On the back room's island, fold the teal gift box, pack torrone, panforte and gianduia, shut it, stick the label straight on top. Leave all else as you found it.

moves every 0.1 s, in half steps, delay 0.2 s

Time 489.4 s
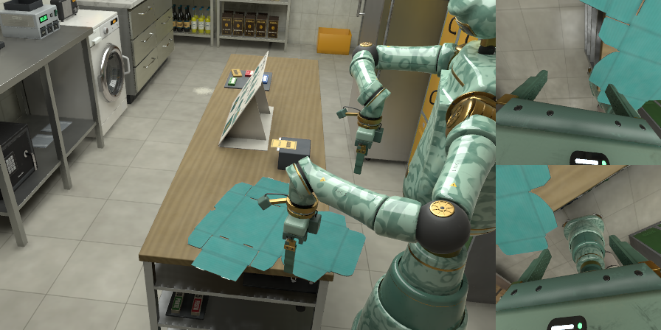C530 R592671548500600500535500594110e601610620 L535681455501600500536500593110e588617406

hold
B499501500
B498505500
B496511500
B495516499
B493521499
L501500498 B491526499
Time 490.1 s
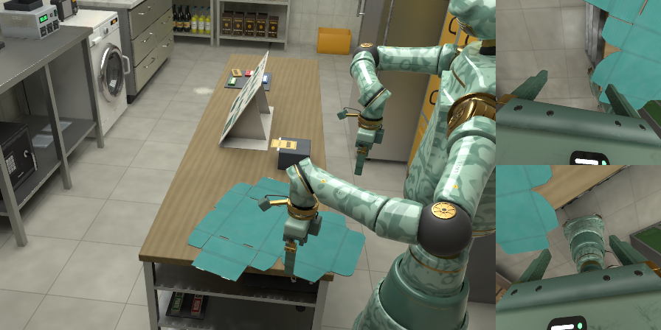C530 R592671545500600499535500594110e601610618 L536681452501600500536500593110e588617404

B489530499
B487534499
B486536499
R501498498 B486539499
B485541499
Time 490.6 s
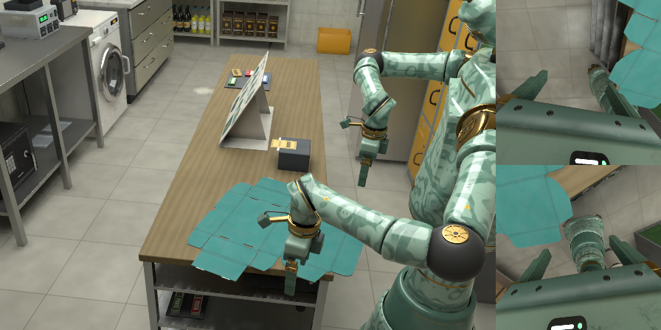C530 R592671529500600499536500593110e601610603 L535681437501600500537500593110e587617390

B485543499
B484543499
B484543499
B484542499
B485541499
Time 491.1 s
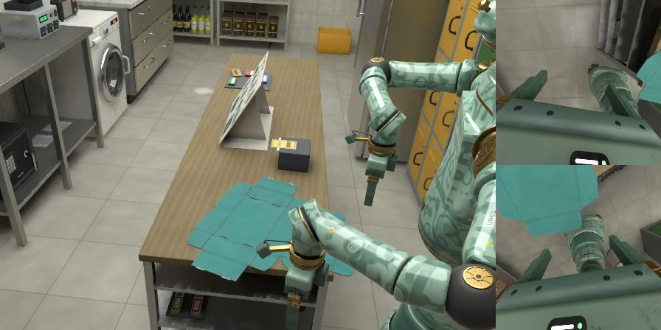C530 R591671506500600500536500593110e601610580 L534681414501600500537500593110e586617367

B486539499
B488535499
B489531499
L500498503 B490527499
B491523499
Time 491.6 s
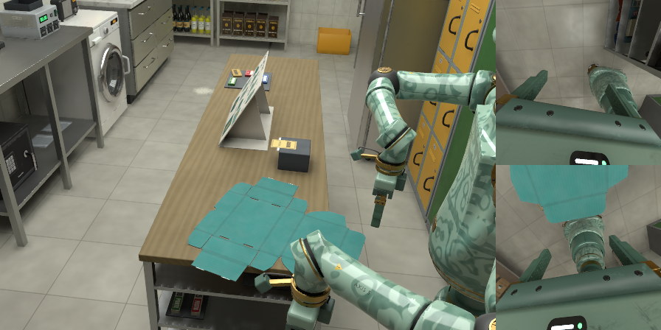C530 R591671484500600500536500593110e601610559 L533681393501600500537500593110e585617345

B493519500
B495514500
B497508500
hold
B501503498
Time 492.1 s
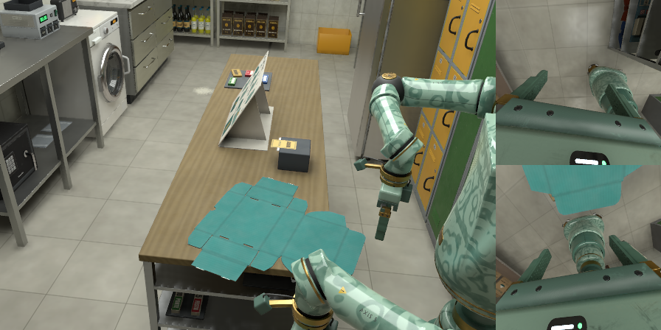C530 R591671474500600500537500593110e601610547 L533681382501600500538500593110e585617333

B501506494
B501511490
B501515486
B502519483
B502523479
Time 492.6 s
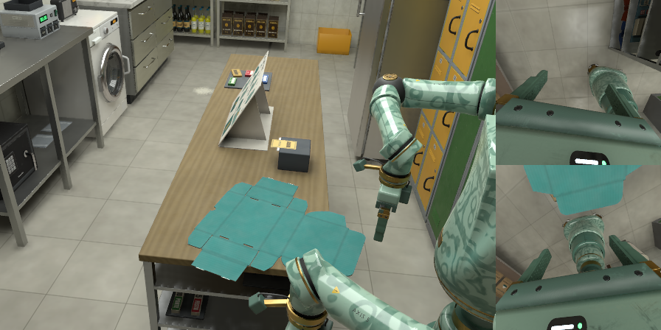C530 R590671472500600499538500592110e601610545 L530681382501600500539500592110e582617332

B503527475
B504531472
B504534469
B504538466
B505541463
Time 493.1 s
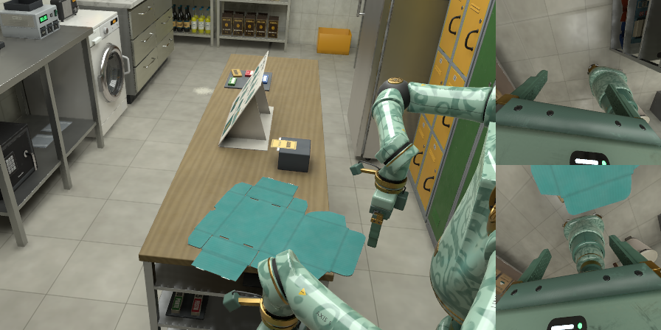C530 R585671466500600499546500589110e603610538 L518681381501600500547500588110e566617327

B505544460
B506546457
B506549455
B507551454
B507552453
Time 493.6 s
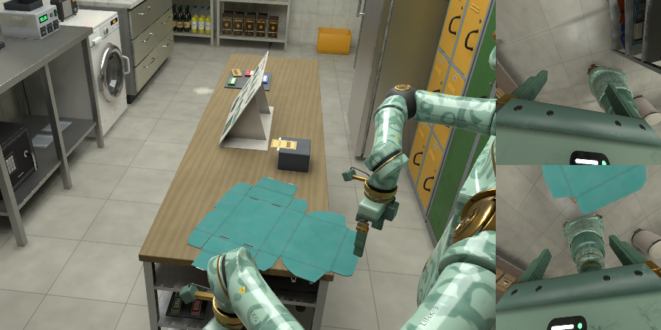C530 R577671457500600499559500581110e604610526 L498681382501600500559500580110e539617322

B507554451
B507556449
B507556448
B507557447
B508558448
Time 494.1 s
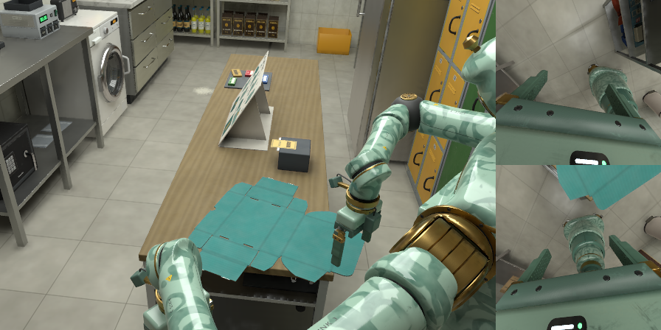C530 R564671447500600499572500569110e603610510 L473681387501600500573500569110e504617321

B508557448
B508557448
B507557448
B507556450
B507554450
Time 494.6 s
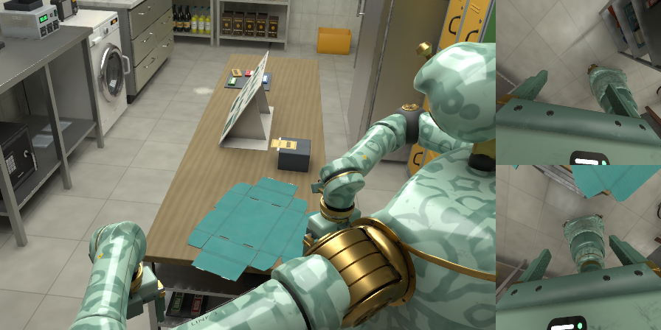C530 R549671439500600499584500554110e600610494 L448681398501600499584500554110e466617327

B507553451
R502500501 B506551453
B506549456
B506547458
B506544460
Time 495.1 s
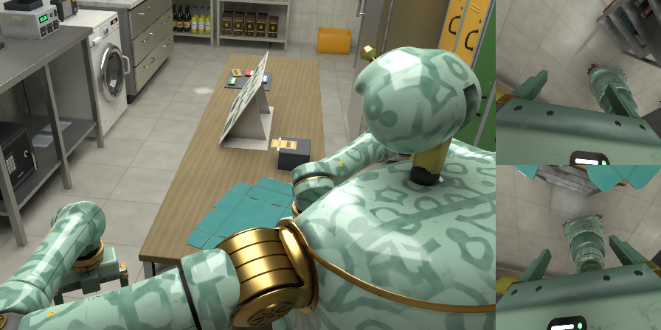C530 R534671434500600499592500539110e593610479 L428681412501600499593500538110e432617339

B505542462
B504539465
B504535468
B504531471
B503528475
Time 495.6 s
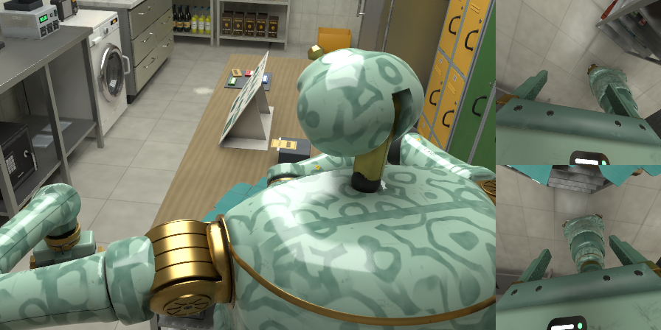C530 R522671433500600499597500526110e586610468 L413681425501600499597500525110e406617353

B502524478
B502520482
B502516486
B501512490
B500507493
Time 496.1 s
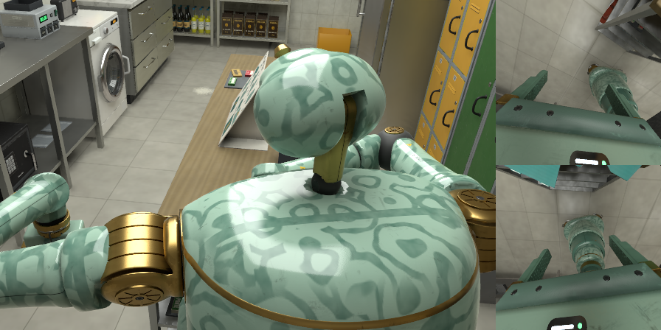C530 R514671432500600499598500518110e581610462 L406681434500600499599500517110e392617363

B500503496
B500502497
B500505495
B500509492
B500514487
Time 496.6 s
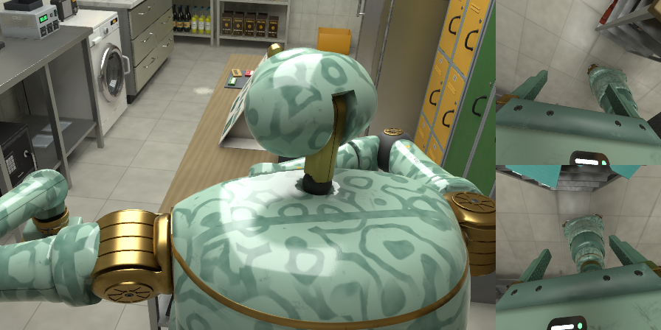C530 R513671432500600499599500516110e580610460 L405681436500600499599500514110e388617366

B500517483
B501521479
B501525476
B501529472
B501532469
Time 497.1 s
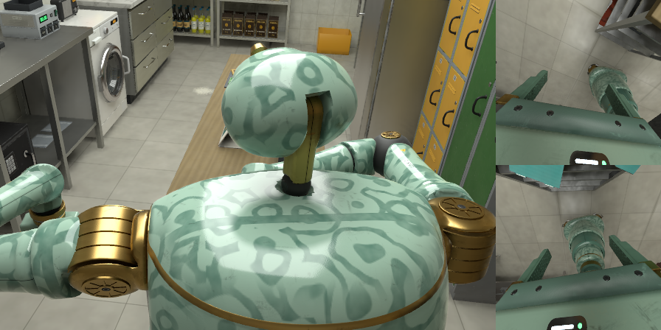C530 R509671432500600499600500510110e578610457 L400681442500600499600500509110e381617372

B501535466
B501539462
B501541459
B502544457
B502546455
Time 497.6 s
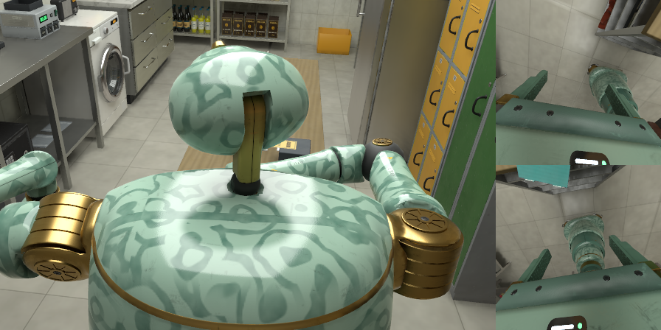C530 R499671432500600499600500498110e571610449 L393681455500600499600500497110e366617387

B502549453
B502551450
B503552449
B503553448
B503554447
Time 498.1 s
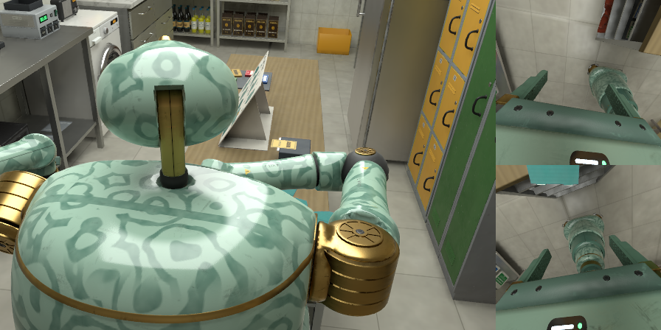C530 R486671434500600500598500481110e560610438 L385681475500600499598500480110e348617412

B502554447
B502555446
B503556445
B503556445
B503556446
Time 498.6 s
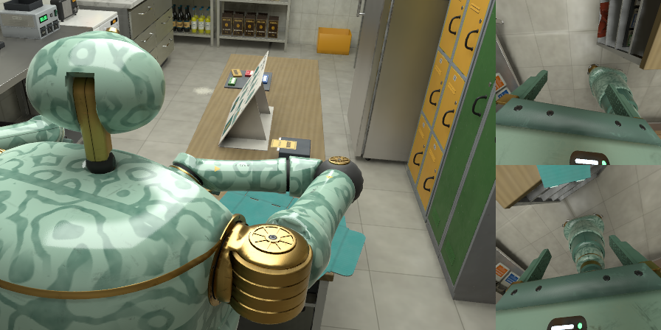C530 R472671439500600500593500462110e546610429 L381681498500600499592500461110e332617444

B502553448
B502553448
B502551449
B503550452
B502548453
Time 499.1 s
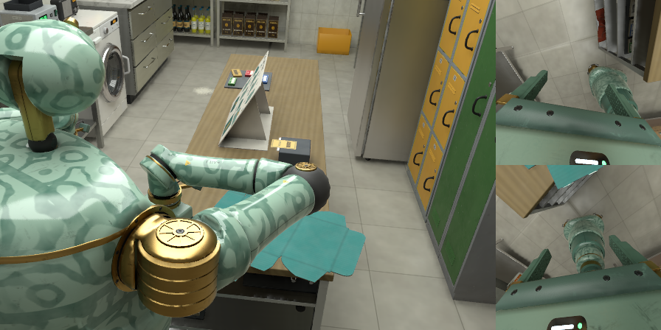C530 R459671446499600500583500445110e530610422 L382681522500600499583500444110e323617478

B502546455
B502543458
B502540461
B501537463
B501535466
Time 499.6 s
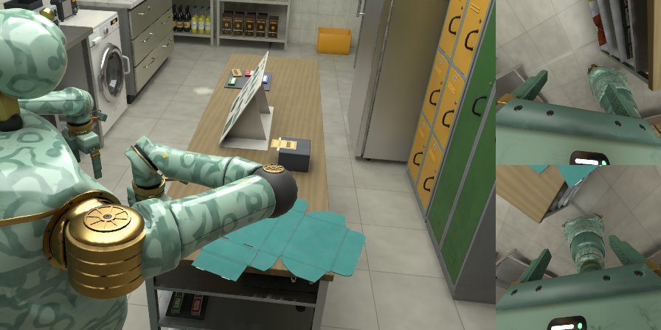C530 R450671455500600500573500432110e515610419 L385681542500600499573500431110e321617509

B501531470
B500527474
B500524477
B500521480
B501516484
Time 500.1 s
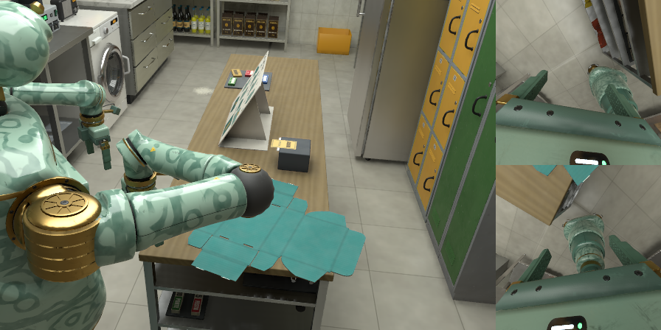C530 R444671461499600500565500424110e504610419 L390681555500600499564500424110e322617531

B500512488
B500508492
hold
B500502498
B500505496
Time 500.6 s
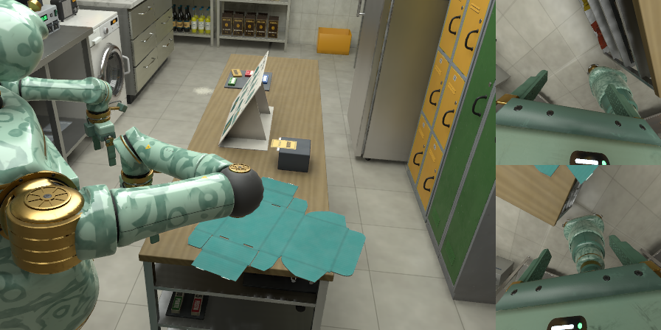C530 R442671464499600500562500421110e499610419 L393681561499600499561500421110e324617541

B501510492
B502514488
B502519484
B502523480
B502527477
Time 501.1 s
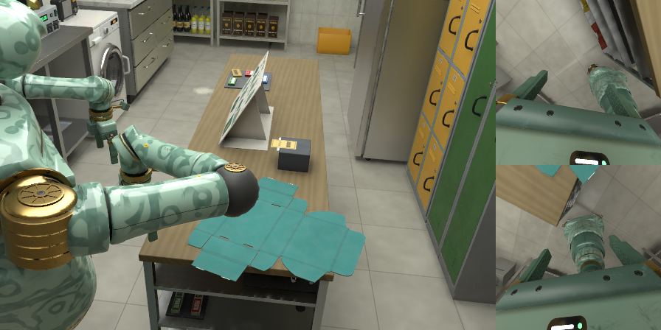C530 R441671466499600500559500420110e497610419 L394681564499600499559500419110e324617545

B503532473
B504536470
B504539467
B505542464
B505545461
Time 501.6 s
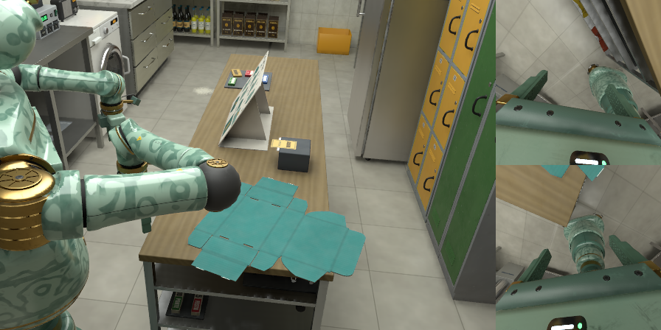C530 R437671475499600500552500414110e489610423 L399681577499600499551500414110e328617563

B506548459
B506550457
B506552456
B506555454
B506556452
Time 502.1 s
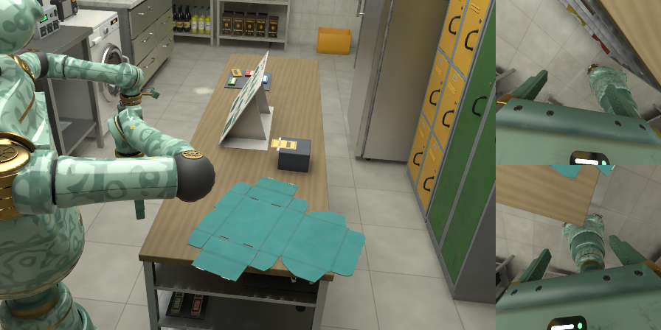C530 R433671489499600500539500408110e477610429 L410681595499600499538500407110e338617591

B507557451
B507557451
B507558451
B507557451
B507556452
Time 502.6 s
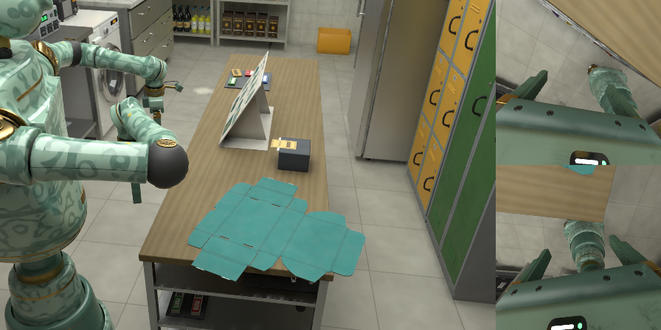C530 R430671506499600500522500402110e464610439 L427681614499600500521500402110e354617623

B507556453
B506555454
B506553455
B506551457
B506547460
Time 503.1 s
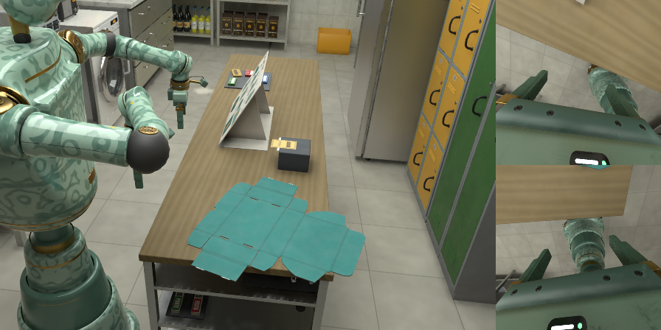C530 R431671523499600500505500400110e452610452 L446681631499600500504500400110e376617652

B505545462
B505543463
B504539466
B504535470
B503532473
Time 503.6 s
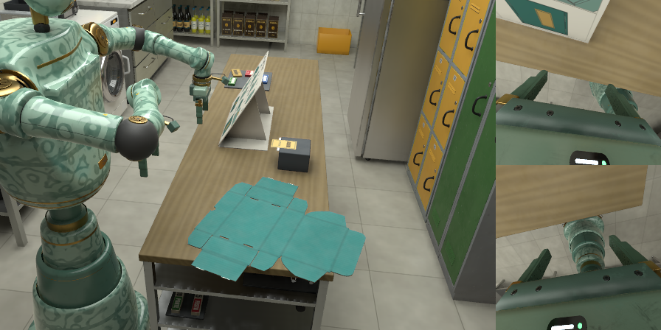C530 R433671537500600500491500400110e444610464 L464681642499600500489500401110e398617673

B503528477
B502523480
B501518484
B501514488
B501510492
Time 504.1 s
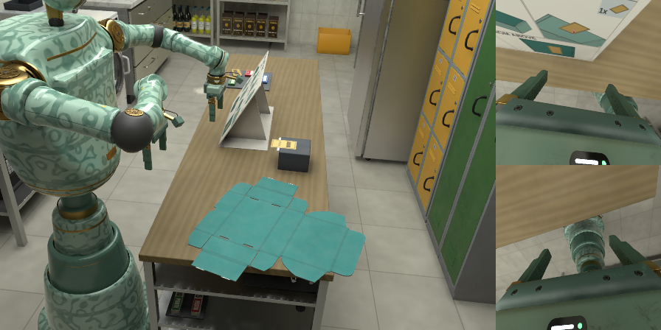C530 R436671546499600500482500402110e440610472 L476681647499600500481500402110e414617684

B501505496
hold
hold
hold
hold
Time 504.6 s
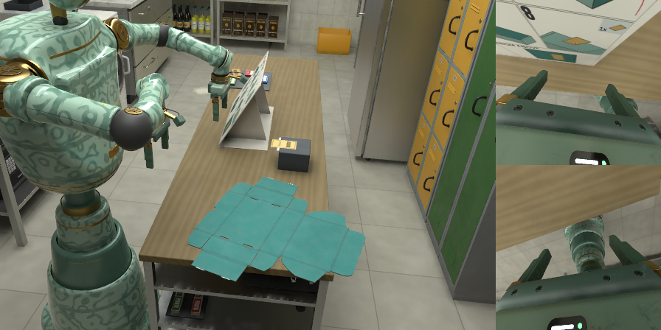C530 R437671547499600500480500402110e439610475 L478681648499600500479500402110e419617687

hold
hold
hold
hold
hold
R496500502502502504500
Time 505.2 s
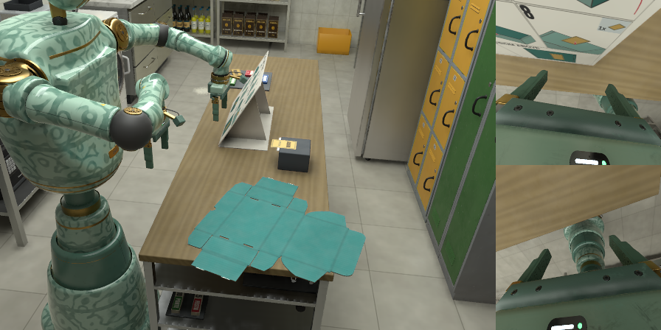C530 R437671547500600500480500402110e439610475 L478681648499600500479500402110e419617687

R492500503505502507500e498500496
R489500504507504511500e498498493
R486500507508506512500e498496493
R484500510510508516500e496502489
R481498513512512520500e496500489
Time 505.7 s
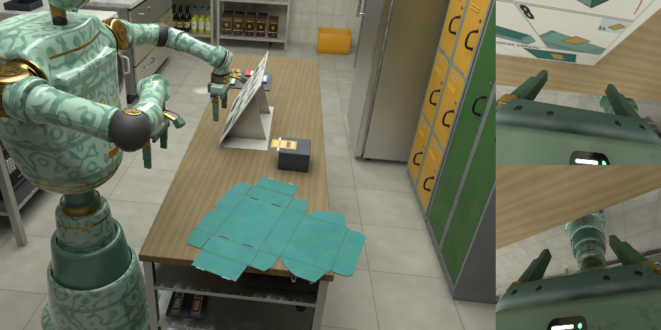C530 R435671548494600504477502403110e439610474 L478681648499600500479500402110e419617687

R479494516516514524500e495502485
R477490520519516527500e493502481
R478486526521520528500e491504479
R480480530522524532500e491504479
R484472534525530535500e490504475
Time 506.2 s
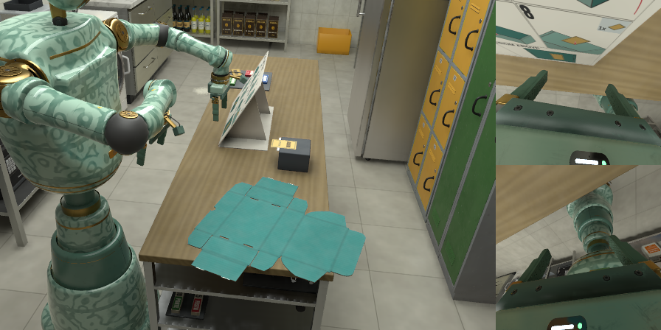C530 R430669552475595519465509407110e438610470 L478681648499600500479500402110e419617687

R492464538528534538500e490500475
R503456542533540539500e487502473
R515448544534544540500e485504471
R532440543533550541500e485506471
R551432541535556546500e485504471
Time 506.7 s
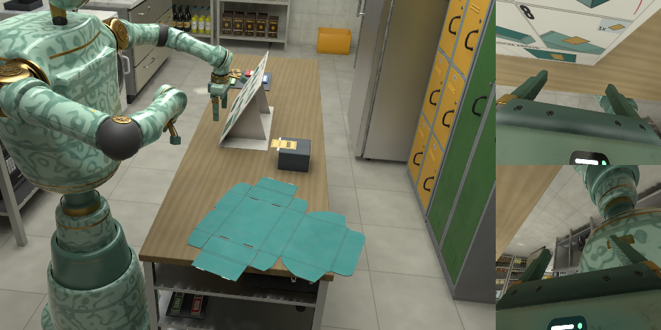C530 R428661562458575551435514425110e435610465 L478681648499600500479500402110e419617687

R571430534535562546500e484504470
R591428526535568546500e480504467
R610428510535572548500e479506469
R625432496534574550500e479504469
R638436481533578554500e481504473
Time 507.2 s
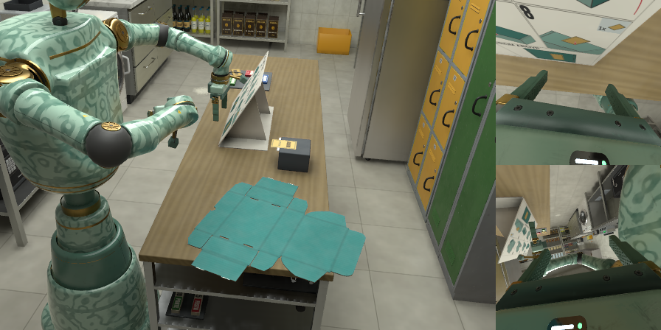C530 R446643571473539588404496473110e432611458 L478681648499600500479500402110e419617687

R641446465531578556500e481502473
R634456451531576559500e483502477
R626466442530574563500e486504483
R614480434528570566500
R600496430528568569500
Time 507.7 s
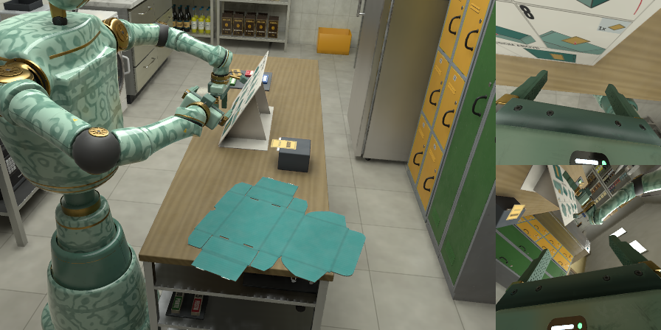C530 R481629563527512596420447529110e427611451 L478681648499600500479500402110e419617687

R584510427527566570500e491502489
R567526425523564572500e492502491
R549540421518560574500e494498492
R533546418517560572500e495494493
R518552418513560574500e497490495
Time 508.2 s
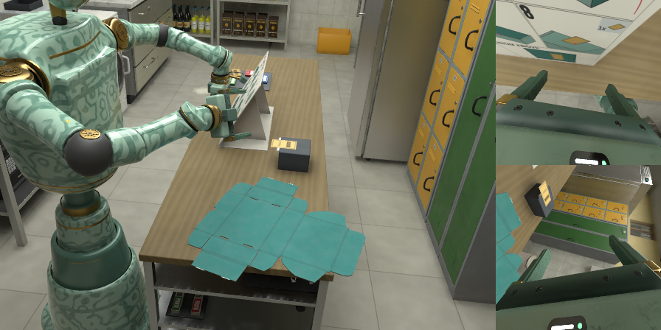C530 R504632545567525570492409540110e425610448 L478681648499600500479500402110e419617687

R501552419508558570500e498486496
R485548419504554569500e498484496
R471542423501552567500e500482497
R459532428498548561500e501480498
R451524437496542557500e500480497
